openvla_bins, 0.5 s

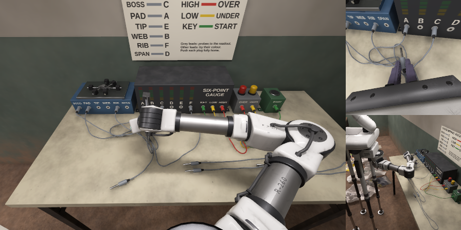R -116 37 659, -26 11 96, 92 -28 28, 12. Base. Head 20 44. Camera 1356, 0 -72 -69

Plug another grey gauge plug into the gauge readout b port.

143 104 166 128 175 174 0 128 128 128 128 128
